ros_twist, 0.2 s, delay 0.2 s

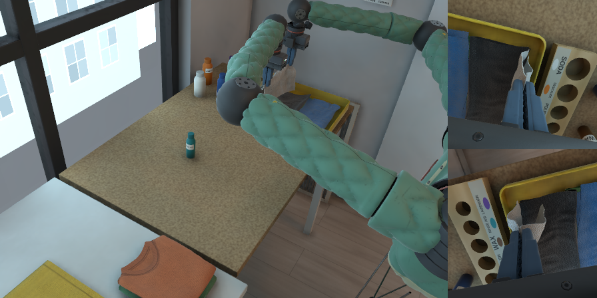R 756 -516 929, 0 0 -100, -100 0 0, 2. L 754 -308 928, 1 0 -100, 100 0 1, 2. Base. Camera 225 941 1661, 38 -69 -62, -85 -52 6

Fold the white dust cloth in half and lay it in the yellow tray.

right_twist: {linear: {x: -0.059, y: -0.003, z: -0.031}, angular: {x: 0.03, y: -0.11, z: 0.00}}
right_gripper: {position: 0.000}
left_twist: {linear: {x: -0.061, y: 0.004, z: -0.030}, angular: {x: 0.00, y: -0.11, z: 0.01}}
left_gripper: {position: 0.000}
cmd_vel: {linear: {x: 0.000, y: 0.000}, angular: {z: 0.00}}
